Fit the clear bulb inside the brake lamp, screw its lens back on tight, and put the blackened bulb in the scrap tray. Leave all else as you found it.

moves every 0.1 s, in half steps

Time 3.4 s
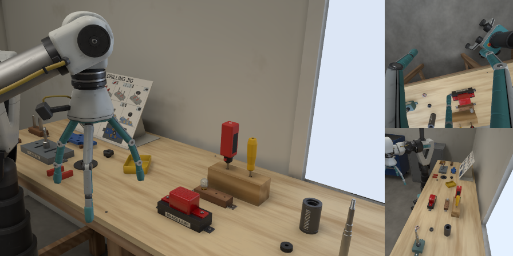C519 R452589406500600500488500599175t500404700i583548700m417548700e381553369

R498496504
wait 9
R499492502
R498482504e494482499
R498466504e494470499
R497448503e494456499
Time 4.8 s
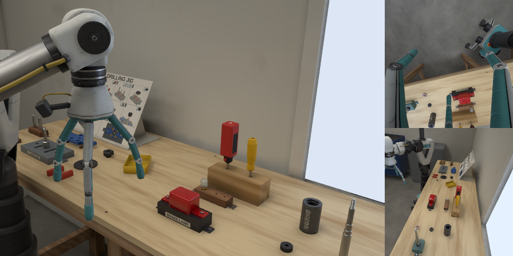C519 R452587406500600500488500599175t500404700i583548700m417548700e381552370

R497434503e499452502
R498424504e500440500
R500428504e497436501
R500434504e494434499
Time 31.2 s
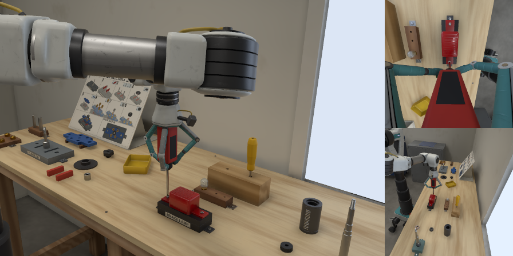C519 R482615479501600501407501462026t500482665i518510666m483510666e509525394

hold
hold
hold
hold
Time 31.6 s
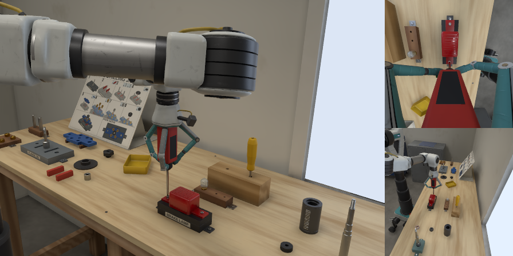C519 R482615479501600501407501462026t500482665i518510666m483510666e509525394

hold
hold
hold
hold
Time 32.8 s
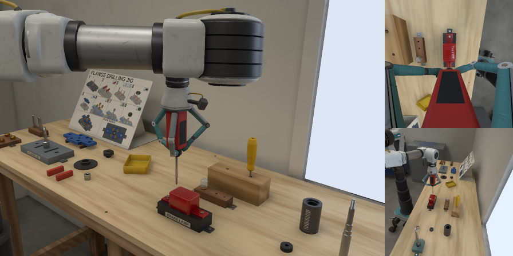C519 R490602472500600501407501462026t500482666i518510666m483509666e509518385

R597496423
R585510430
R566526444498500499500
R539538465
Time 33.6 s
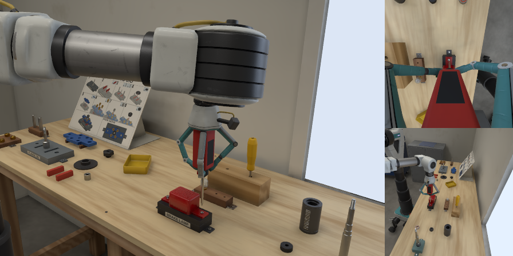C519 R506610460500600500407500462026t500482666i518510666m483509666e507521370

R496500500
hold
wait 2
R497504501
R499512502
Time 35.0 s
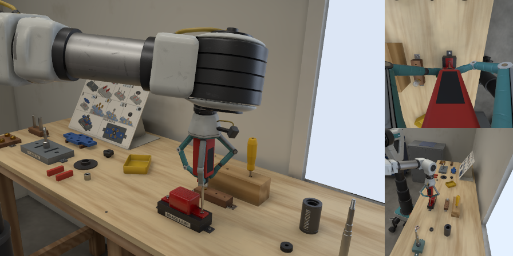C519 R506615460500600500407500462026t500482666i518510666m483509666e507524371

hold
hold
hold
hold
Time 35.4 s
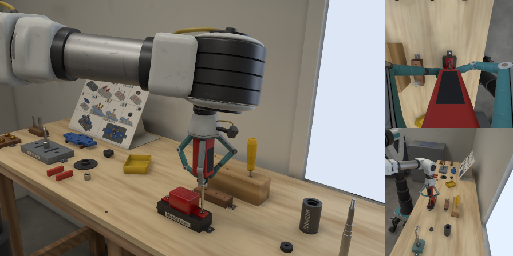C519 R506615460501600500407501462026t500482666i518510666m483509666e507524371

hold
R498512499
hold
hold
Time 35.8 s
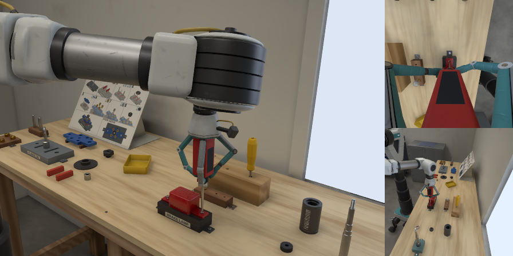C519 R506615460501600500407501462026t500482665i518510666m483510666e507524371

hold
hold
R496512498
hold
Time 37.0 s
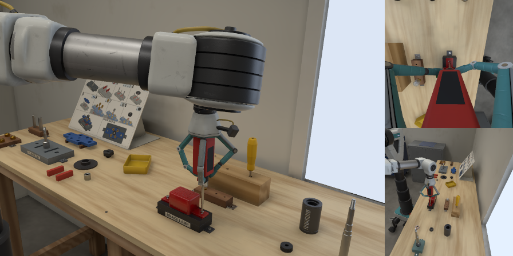C519 R506615460501600500407501462026t500482665i518510666m483510666e507524371

hold
hold
hold
hold
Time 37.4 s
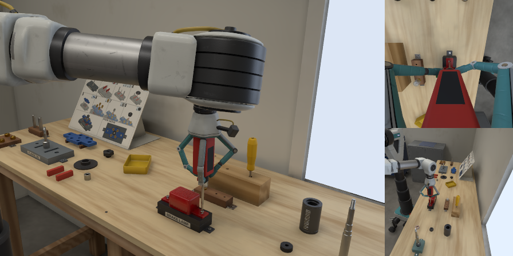C519 R506615460501600500407501462026t500482665i518510666m483510666e507524371

hold
hold
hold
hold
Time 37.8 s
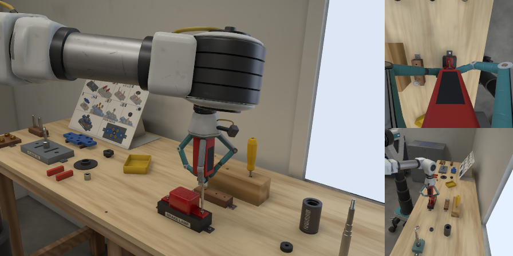C519 R506615460501600500407501462026t500482665i518510666m483510666e507524371

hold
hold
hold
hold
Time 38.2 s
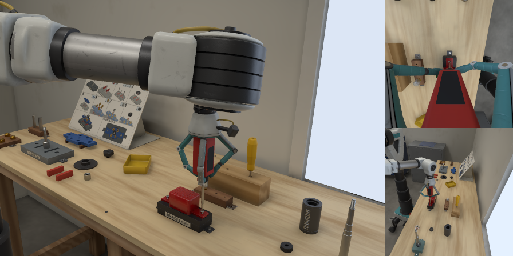C519 R506615460501600500407501462026t500482665i518510666m483510666e507524371

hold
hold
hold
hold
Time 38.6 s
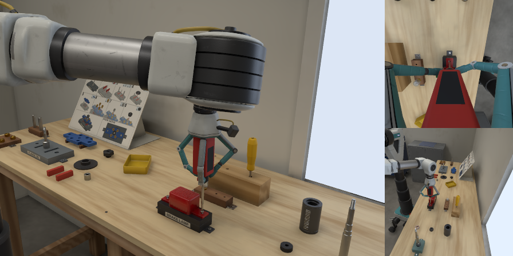C519 R506615460501600500407501462026t500482665i518510666m483509666e507524371

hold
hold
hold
R496484498e499490493
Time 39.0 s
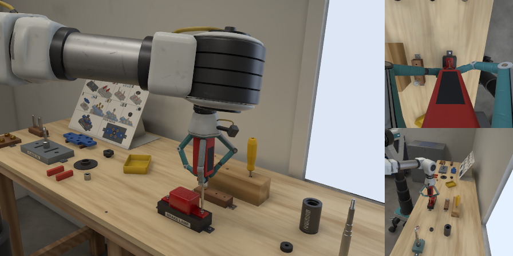C519 R506615460501600500407501462026t500482665i518510666m483509666e507524371

R497454501e499478488
R500416511e501460498
R504390526e503454508
R516410559e508460547
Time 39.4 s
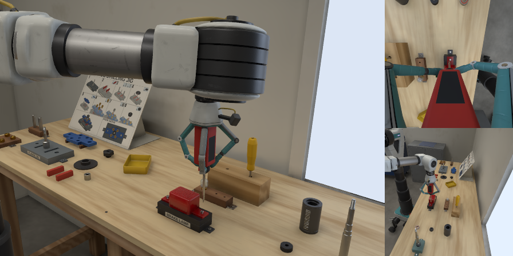C519 R507605461500600500407500462026t500482666i518510666m483509666e508519371

R531444594
R540476622
R544488633
R544492633
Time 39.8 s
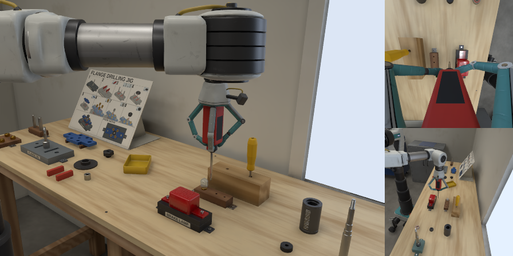C519 R513599478500600500407500462026t500482666i518510666m483509666e509516387

R544494633e492500632
R544496633
R546496634
R543498626
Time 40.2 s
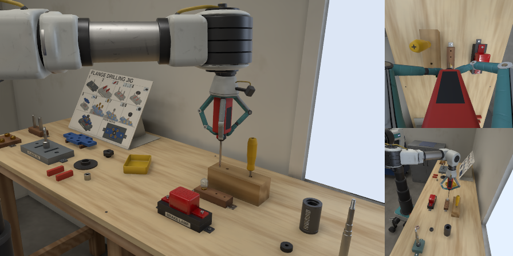C519 R521599500499600499407499462026t500482666i518510666m483509666e507516410

R540502614
R527514584
R517526551
R506526522
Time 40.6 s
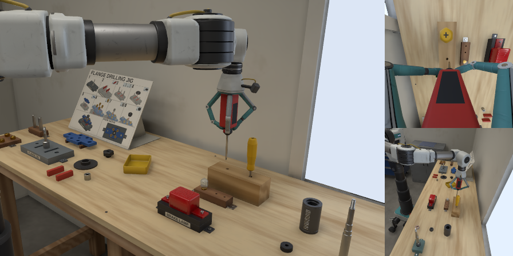C519 R527601515499600499407499462026t500482666i518510666m483509666e502519427

R502518505
hold
R498498499501502498500
hold
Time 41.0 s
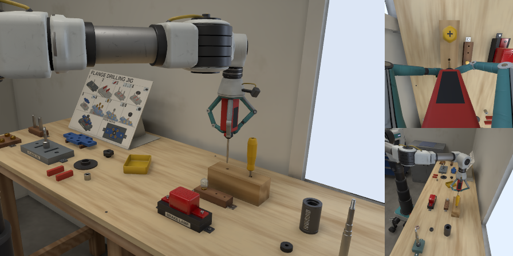C519 R527604516500600500407500463026t500482666i518510666m483509666e502521428

hold
hold
R498512499e497504501
R499530497e498516505
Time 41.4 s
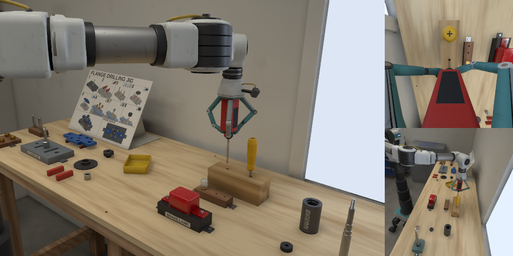C519 R527605516500600500407500463026t500482666i518510666m483509666e502521428

R499550497e496526509
R498562499e494534508
R496572498e493540510
R496576498e492542509
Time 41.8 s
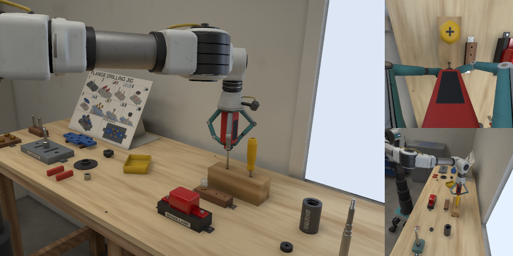C519 R528615516500600500407500463026t500482666i518510666m483509666e501525428

R496566498e492538509
R496552500
R496530500
hold
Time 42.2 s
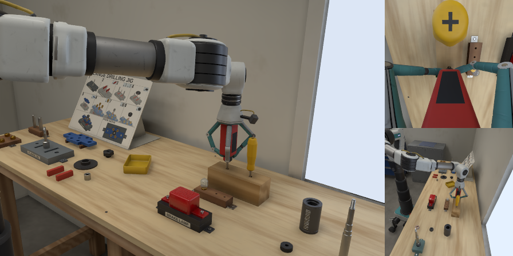C519 R528624516500600500407500463026t500482666i518510666m483509666e500531430

hold
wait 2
R496496498t500510497i487493496m513493496
Rt500491516i500500515m500501515
Rt500457531i531518533m469519533
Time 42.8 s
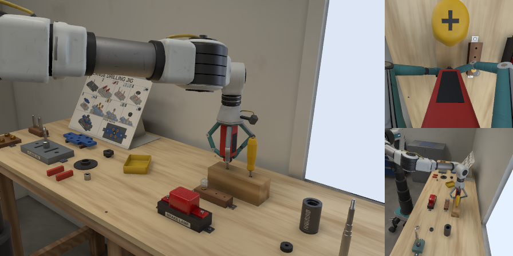C519 R528624516501600500407501463027t500481670i518510670m482509670e500531430

R496502498t500432530i557533531m443534531
Rt500441516i558534516m442534516
hold
Rt500490500i515510498m486508498
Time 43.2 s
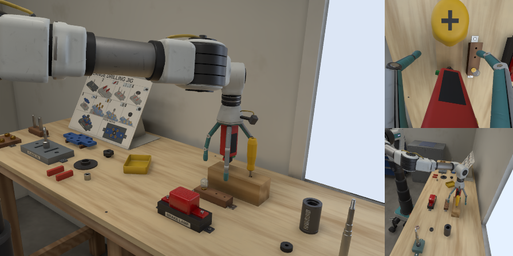C519 R528624516500600500407500463168t500410700i579545700m422545700e500531430

Rt500493499i508505498
Ri503502500
R496482500t500506500i493496500m506496500
R496452500t500512500i497498500m511494500
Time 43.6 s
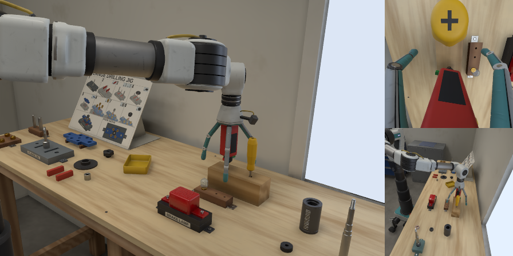C519 R528624516500600500407500463175t500406699i584549700m418547700e500531430

R497416501t500512500m510494500
R497382501t500511500i503502500m510494500e508440491
R496362500t500512500m510494500e508428492
R497350501t500512500m510494500
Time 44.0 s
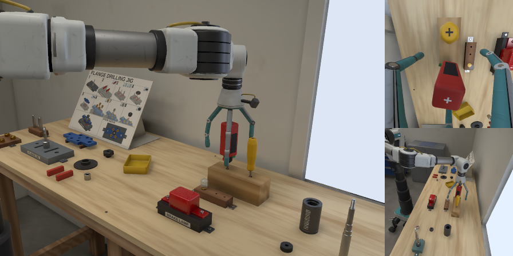C519 R528609516501600500407501463154t500423700i583548699m433539700e502523428

R496348498t500511500m510494500
R496348498499498502500t500512500m510494500
R483368479499486502500t500512500m510494500
R460402447500466500500t500512500m510494500e519454436
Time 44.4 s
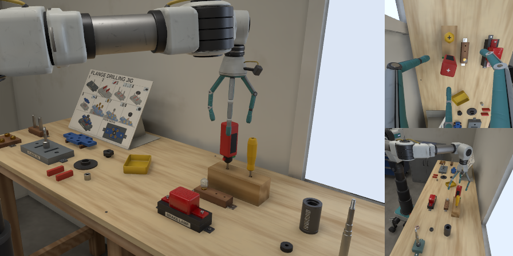C519 R527585515500600500408500462134t500439700i583548700m445531699e502512426

R440444413500446500500t500512500m511494500e530466397
R426478389500434500500t500512500m511494500
R424508388499432502500t500512500m511494500
R431532402497438501500t500501500i499499500m503498500
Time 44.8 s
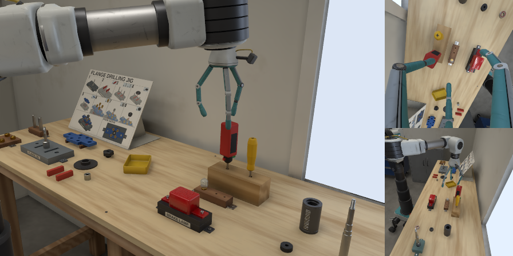C519 R518579500501600501424501435114t500454700i583548700m459524699e507508408

R441548420497448501500t500507499i487492503m509495499
R450558434497458501500t500503500i499499500m502499500
R457564444499464502500t500505500i497498499m504498500
R462564448499468502500i496498498
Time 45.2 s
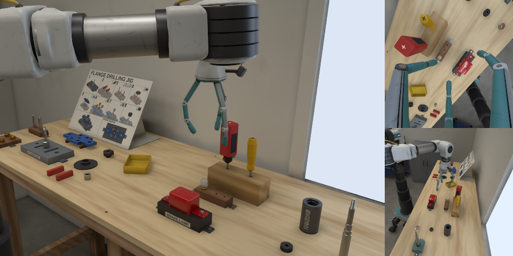C519 R509588488501600500444500417103t500459699i578545700m464521699e509512396

R463566451499468502500i492495499e503528453
R463566449500468500500i490494500
R463566451500468500500i490494500
R463566449500468500500i490494500
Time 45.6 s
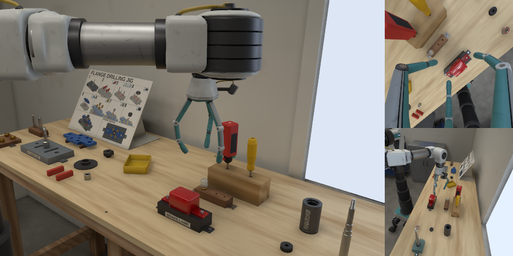C519 R504599480500600500460500408092t500459699i566538700m465520699e509517389

R463564449500468500500i490494500
R463566449500468500500i490494500
R464562452500470500500i490494500
R468554458500474500500i490494500
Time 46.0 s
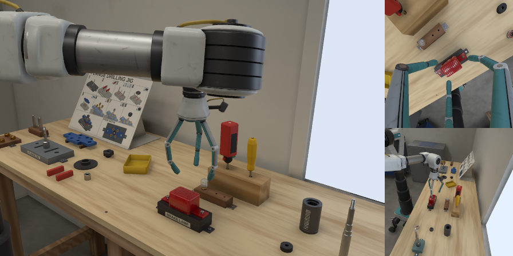C519 R499609472500600500477500403083t500459699i553531700m465520699e509522382

R477542468500480500500i490494500
R486526483i489494500
R492514492i489494500
Rt500503500i497498500m504498500
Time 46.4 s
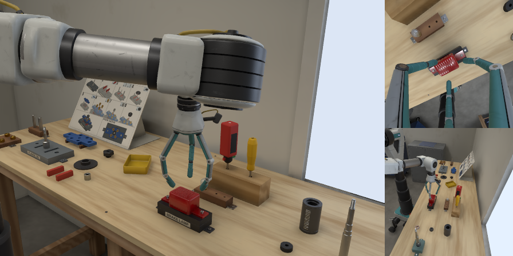C519 R496615468500600500486500401073t500459699i540523700m465520699e509525379

Rt500514498i486492498m517490497
Rt500499500i498499500m499500500
Rt500496500i498499500m495503500
Ri503502501
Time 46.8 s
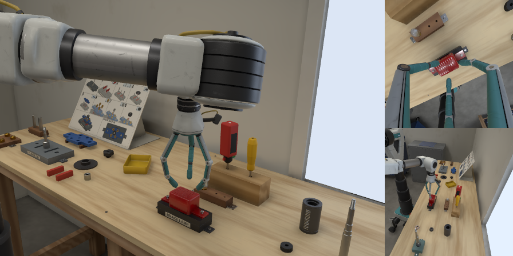C519 R496616468500600500486500401063t500462699i534520699m468518699e509525379

hold
hold
hold
R496518500
R496536500
